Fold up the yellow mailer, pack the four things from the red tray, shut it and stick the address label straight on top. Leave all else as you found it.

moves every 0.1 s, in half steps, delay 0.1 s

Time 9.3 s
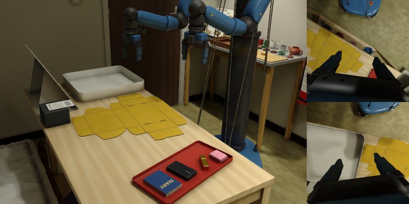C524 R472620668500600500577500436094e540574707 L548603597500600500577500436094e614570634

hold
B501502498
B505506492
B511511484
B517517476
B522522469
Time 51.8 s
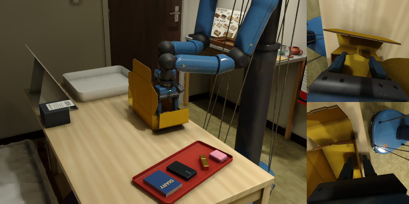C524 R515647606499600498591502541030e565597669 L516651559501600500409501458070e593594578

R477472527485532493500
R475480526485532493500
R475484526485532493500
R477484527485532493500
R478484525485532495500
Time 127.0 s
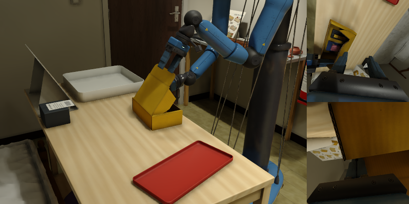C524 R494642608410509458542500409006e593599686 L513603566453587485435455439060e607594583

L467512547483528483500
L481514540488522488500
L501520531493514492500
L515522520497508492500
L522522515502502490500
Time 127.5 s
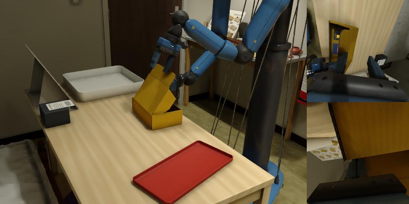C524 R494642608410509458542500409006e593599686 L507607577461591482418458461060e600591587

L525530512506500487500
L525544512510500483500
L518554508512500479500
L507560503510500478500
L495558497510500478500
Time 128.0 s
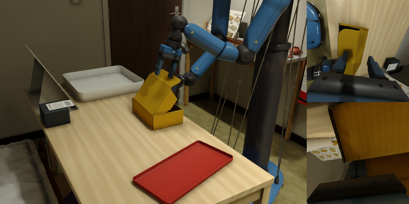C524 R495642608410509458542500409006e593599686 L512616580474596488413471460060e601591586

L484556492510500478500
L484542492507500485500
hold
hold
L501504498501500503470
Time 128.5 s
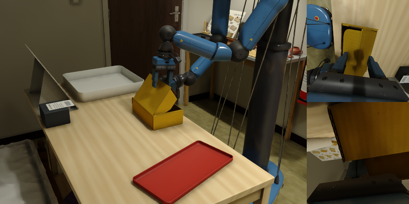C524 R494642608410509458542500409006e593599686 L510627579490599495410488459060e594588585

hold
hold
hold
hold
hold
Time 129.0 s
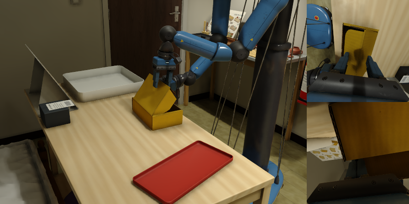C524 R494642608410509458542500409006e593599686 L510627579489599495410488459046e594588585

hold
hold
R501498498500500500510
hold
hold
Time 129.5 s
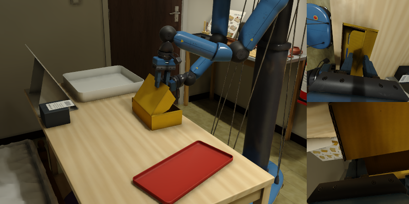C524 R494642608409509459542500409006e593599686 L510627579488599495410487459032e594588585

hold
R511500505
R543496522501500498500
R569492537503500493514
R556490535506500483500
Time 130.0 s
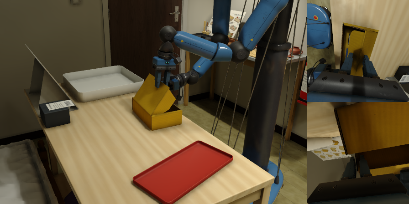C524 R500641611410511458542500409023e595598690 L510627579488599495410487459032e594588585

R533488524507500475500
R519488516508500473500 L505510503497500507500
R516490514508498473500 L513520506492500518500
R515488516509498471500 L518528508488500525500
R517488517510498469500 L520534509486498531500
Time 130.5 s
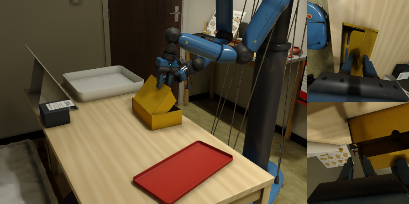C524 R509638617415534460542496409030e604596702 L512630580479597491411477459032e600591586

R519488516511498467500 L520538509485498533500
R519488516512498466500 L518538508484500534500
R518490513511498467500 L515538507484500534500
R510496507507498481500 L513540506484500534500
R502500501 L511536505486500531500
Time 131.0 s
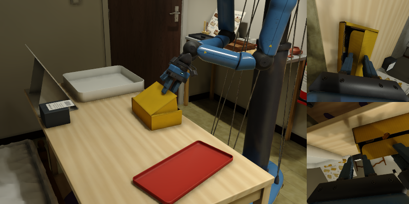C524 R514634621430561463542493409030e608595703 L517639582451584477424445465032e623598587

L505520503492502516500
hold
hold
hold
R501496507511492505512 L504506502500500500526
R501492512521484512500 L509512504501500498500
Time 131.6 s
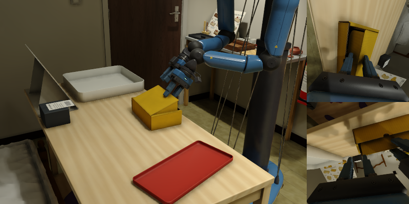C524 R514634621430562463542493409030e608595703 L518643583442577473430436468032e631598587

R502490514525480514500 L513518506502500496500
R501488516525480514500 L511516505503500495500
R501490516525480514500 L505508503
R500492513525480514500 L502504501
R500490513525480514500 L505520503502500496500
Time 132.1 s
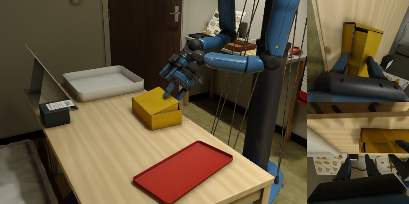C524 R514632625430561464557518419042e610594704 L520646584444579474428438467058e632598587

R500490513525480514500 L507536503503500493500
R501490516525482514500 L507540503503500493500
R501490516525482514500 L504534502503500495500
R500492515525480512500 L502520501
R500490513525480512500
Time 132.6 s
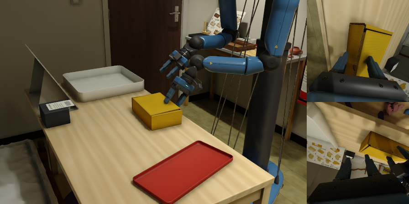C524 R515629629428560465566543438042e613593706 L521654584448582476426442466058e631598587

R502490514525480514500
R501490516525480514500
R500490515525482514500
R500490513523482513500
R501494507514490509500
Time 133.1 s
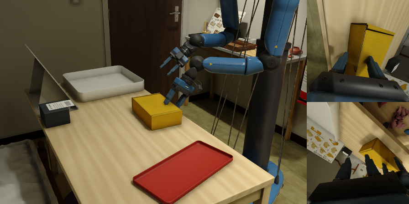C524 R515627633428560466569563464042e616592707 L521654585448582476426442466058e631598587

R501500503505498503500
hold
hold
R465498532505502503506 L502458496504498497472
R432496565512504503500 L505418489509496495500
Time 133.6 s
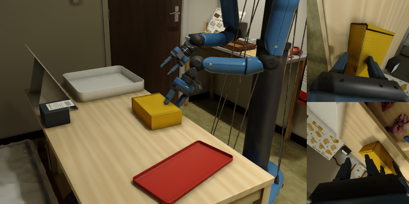C524 R515626634427560466568568472042e617591708 L521654585448582476426442466058e631598587

R419496579514506504500 L506424477519492491500
R419496579513506506500 L507454466527486488500
R419496579513506506500 L507470461530484488500
R419496579514506504500 L510476460531484486500
R419496579514508504500 L510476460531484486500
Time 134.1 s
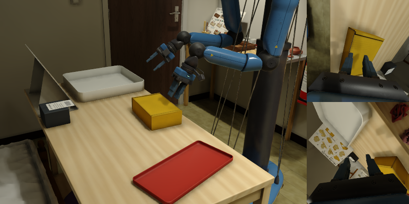C524 R495625654423560476564573477048e616595692 L524639578457589488426457449030e628598586

R419496579514508504500 L511476461531484486500
R419496579515506505500 L511476461533486487500
R420494577515506505500 L511478461533486487500
R422494578514508504500 L510478460531484486500
R421496580514508504500 L508480464528486487500
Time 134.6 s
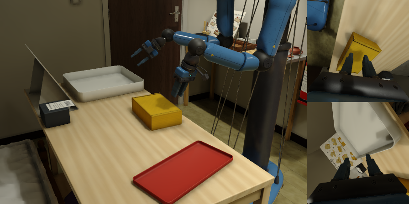C524 R473624675420559488560578483048e599598684 L527633567469594511430485430030e620597581

R419496579514506504500 L506488478518492491500
R420494577514506504500 L503496493
R419494579514506504500
R421496580515506505500
R422496578515508507500
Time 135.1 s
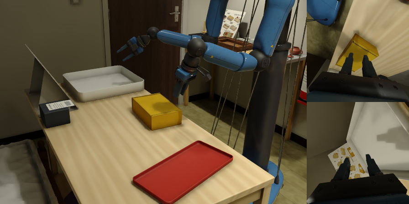C524 R451624696417556499556582490048e578598686 L528630562474594522435500424030e615596577

R427496572513508506500
R453496544
R484496515
hold
hold
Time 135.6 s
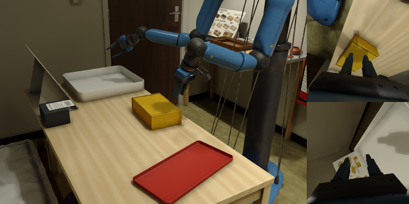C524 R436623711416553507553585495048e564594690 L528630562474594522435500424030e615596578

hold
hold
R498502499
R496502498
hold
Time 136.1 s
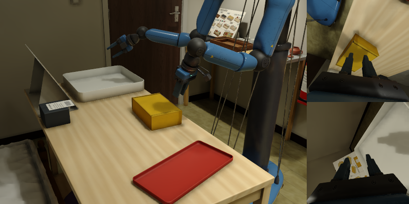C524 R436623711416553508553585495048e564594690 L528630562474594522435500424030e615596578

hold
R503498499
hold
B500500503
B502498513
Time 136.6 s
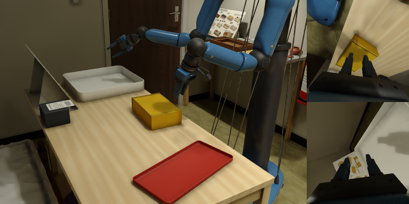C524 R436623710416553508553585495048e564594690 L528630562474594522435500424030e615596578

B504496526
B506495539
B508493550
B509492560
B510491567
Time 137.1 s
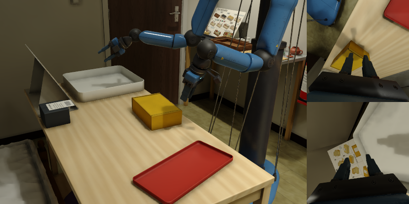C524 R425623684415553496553585502048e556594682 L536630550471594518446500416030e619596577

B511491571
B511490573
B511490573
B511490570
B510492563
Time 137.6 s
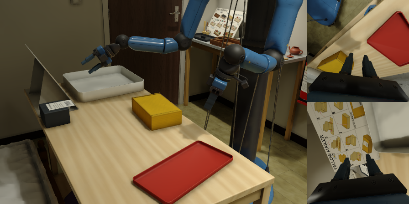C524 R414623628420553473551585516048e540594662 L557630529467594510471500404030e630596578

B508493555
B506494544
B505495532
B503498518
hold
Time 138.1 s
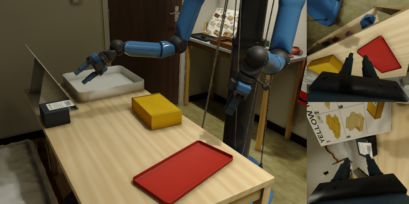C524 R415623592425553460547585525048e533594646 L573630519466594504487500401030e637596580

hold
hold
hold
hold
R492536491
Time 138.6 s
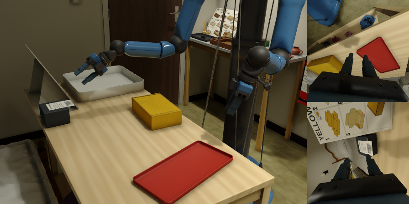C524 R415623592426553460547585525048e533594645 L574630519466594504488500401030e637596580

R487568482500498500500
R488566484
R491546489501498502500
R496528493
R498512497
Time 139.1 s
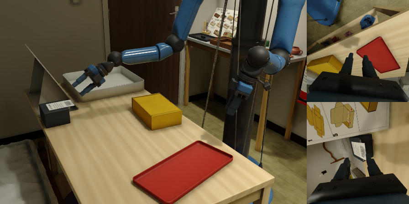C524 R412637588426553459546585526048e529593643 L573630519466594504488500401030e637596580

R500502500
R500500500
hold
hold
R480524486
R460546473
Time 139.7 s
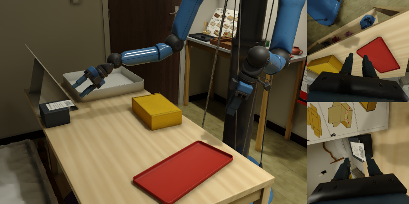C524 R412638588426553459546585526048e528592643 L574630519466594504488500401030e637596580

R459546471
R468536478
R482518490
hold
hold
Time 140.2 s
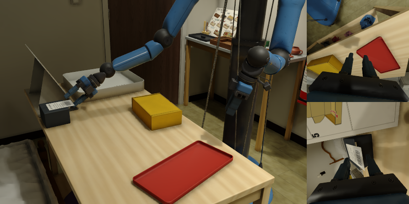C524 R403648582426553459546585526048e514584636 L573630519466594504488500401030e637596580

R501498502500500500460
R500500500500500500460
R499500498500500500460
R500502500
R500500500500500500460
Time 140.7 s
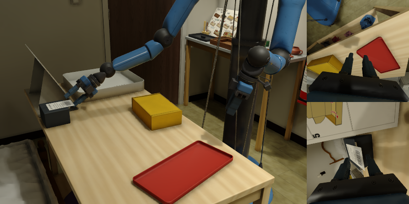C524 R403647582426553459546585526041e514584636 L574630519466594504488500401030e637596580

hold
hold
hold
hold
hold
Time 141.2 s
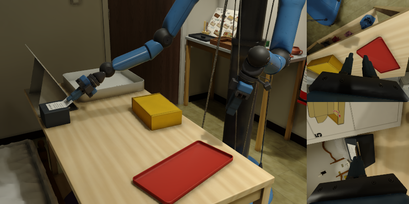C524 R402646582425552459545586525000e514584636 L574630519466594504488500401030e637596580

R505480504 L479500515500506500500
R508450505 L457500529500510500500
R505418504 L450500533500512500500
R510408505 L453500534500512500500
R534412505 L453498534500512500500
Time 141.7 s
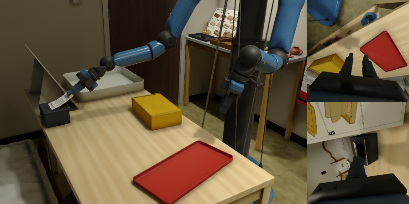C524 R404637583426553459546585526000e519588638 L566630524467594506481500402030e635595580

R559430504498502501500 L452498532500514500500
R584460503 L452500532501514502500
R600490502498502504500 L452500532501512502500
R607504503 L451498535500512500500
R610506503498502504500 L451498535500512500500
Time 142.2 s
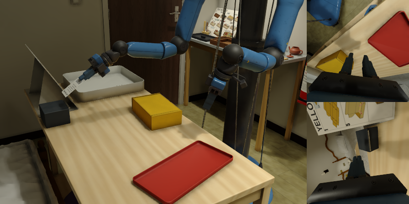C524 R421622584424552460546586524000e537595644 L553630533468594511470500405030e629594579

R610506503498502504500 L450500533500512500500
R609506502498500504500 L452500532500514500500
R609506502498500504500 L452498532501514502500
R610508503498502504500 L453500534501512502500
R609506502498502504500 L451500535500512500500
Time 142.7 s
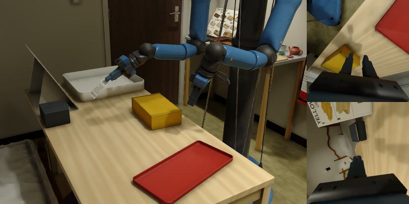C524 R451623585422549460543587522000e561599657 L539630542469594515458500409030e621591578

R609506502 L451500535500512500500
R609508502499500503500 L450498533498512501500
R609510502498502504500 L452500532500512500500
R610508501 L452498532500514500500
R610508501499500503500 L452498532501514502500
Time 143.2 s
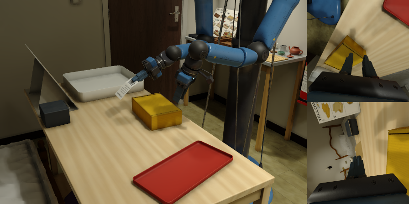C524 R481624586419545462541589520000e572595676 L525631551472594518448500415030e612587578

R609508502498500504500 L452500532501512502500
R604508502498502504500 L451500535500512500500
R578508501 L451500535500512500500
R549510500 L455500530500512500500
R524510497500498500500 L471498518
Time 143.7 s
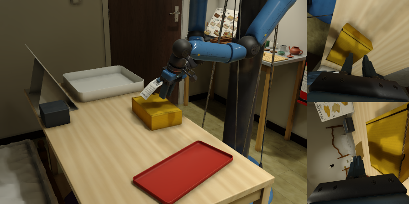C524 R508625587417542463538591517000e560592689 L512631560474594522438501422030e601581578

R508506498
hold
hold
hold
hold
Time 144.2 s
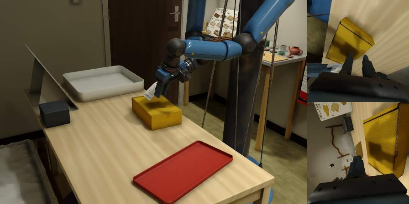C524 R511626587418542462538591517000e558592689 L508630563475594522435501424030e598579578

R494532494 L488510519
R488560491 L476520538
R492558495 L473522544
R505544501 L475520543
R513536506 L477524542
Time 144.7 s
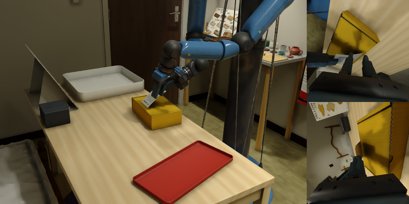C524 R509636586418542462538591518000e559593686 L504634569475594522435501424030e595577581

R514536508 L477528542
R513538506 L480532540
R512536504 L484534535
R507522503 L491534520
L496530505
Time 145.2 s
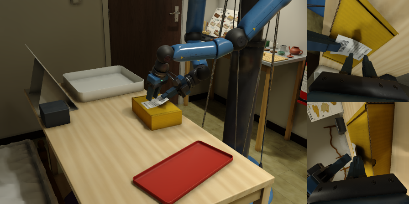C524 R513646588418542462538591517000e557594685 L498643580475594522435501424030e590574585

L500530500
R500500500500500500514 L503528501
L502516499
L502510499
L502508499498500501500
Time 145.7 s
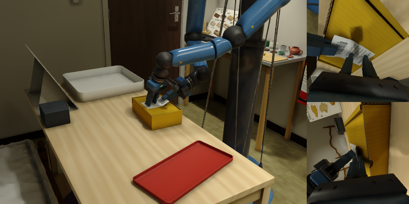C524 R513647588418542462538591518010e557594684 L498649581474594523435501424030e588572585

hold
R499500498
hold
hold
R516496507
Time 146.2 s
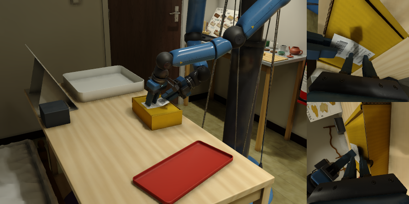C524 R513647588418542462538591517014e557594685 L498649581474594522435500424030e588572585

R533492515
R540492520
R538488524502500499530 L504506502
R528472546503500493500 L522490510
R519454573504500488500 L542476519
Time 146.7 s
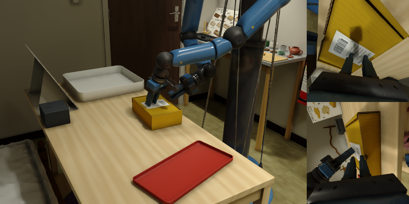C524 R522644593418543462539590518014e550593687 L499649581474594522435500424030e588573585

R498450588506500487500 L552478524
R478454591506500487500 L554496528
R466456591506500487500 L536518518
R466460582507500489500 L513528506
R477474551505500492500 L502520499
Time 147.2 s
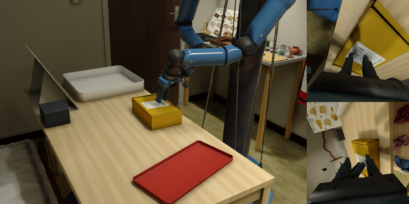C524 R518631617425555465550583523044e545579710 L510648587474594522435500424030e603585589

L501502497500500500520
L510470489
L522436479
R500500500 L547434462
L569450448
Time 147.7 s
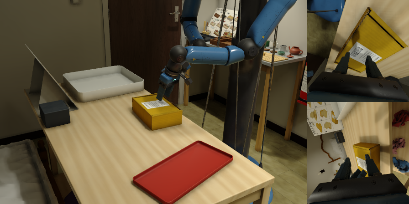C524 R516629621426558465552582524044e553574718 L513641583474594522435500424050e606586589

L578460440
L577462439
L577464439
L574466441
L550478463
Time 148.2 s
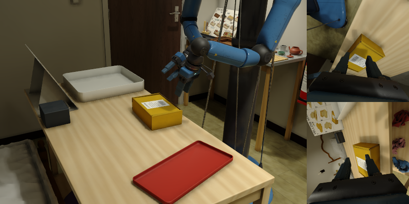C524 R516629621426557465552582524044e553573718 L534630567473594522435499424050e620592586

hold
hold
L500498500
hold
hold
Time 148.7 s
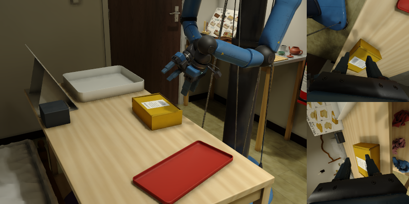C524 R516629621426557465552582524044e553573718 L538628564474594522435500424050e623593585

hold
L501500497
hold
hold
hold
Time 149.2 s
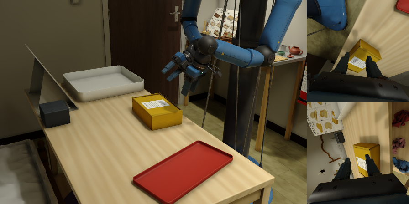C524 R516629621426557465552582524044e553574718 L538628563474594522435500424050e623593585

hold
hold
hold
hold
hold
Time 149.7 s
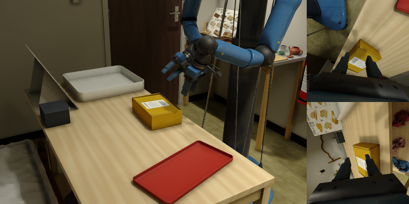C524 R516629621426557465552582524044e553574718 L538628563474594522435500424050e623593585

hold
hold
hold
hold
hold
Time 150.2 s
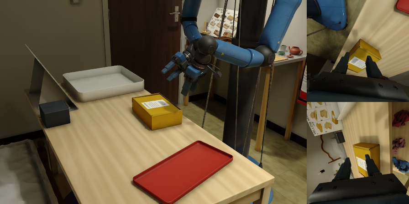C524 R516629621426557465552582524044e553574718 L538628563474594522435500424050e623593585

done
